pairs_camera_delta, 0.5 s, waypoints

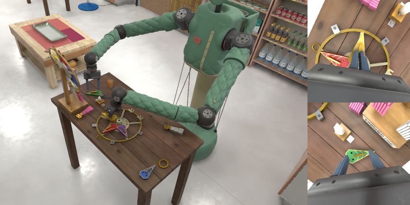R -419 -101 1718, -2 92 40, -98 6 -18, 60. L -269 77 1541, -36 60 72, 44 -57 69, 4. Base. Camera 1159, 8 -74 -66

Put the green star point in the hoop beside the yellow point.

R: position x=+1 y=+3 z=+1 | L: position x=+2 y=+1 z=+0 grip=-4 | base forward=+0 left=+0 turn_left=+0.0
